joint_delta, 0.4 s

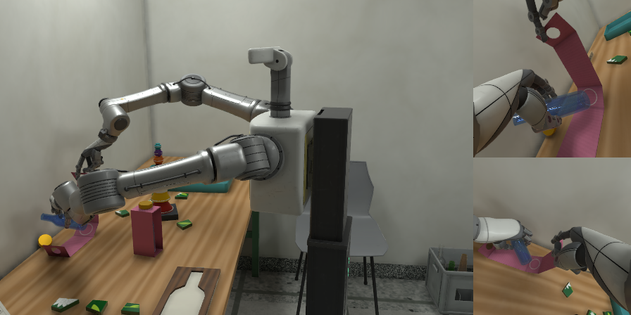R joints 105 33 -97 68 -92 59 -117, 733 22 1013, -10 7 -99, 99 -3 -10, 0, tips 27 85 102, 31 118 131, 5 44 70, -11 40 64. L joints 70 51 -91 83 24 -8 68, 800 127 879, 29 -25 -92, -73 57 -38, 38, tips 14 -23 134, 26 -77 135, 7 -77 135, -11 -47 60. Torso joints 683. Base. Camera -230 1355 1494, 29 -92 -26, -95 -30 -1

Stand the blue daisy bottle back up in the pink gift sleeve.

Rt500500500i500501500m500500499r500500500 L496504504498421557408485t504462487i498520495m499518494r500501500 B500500500
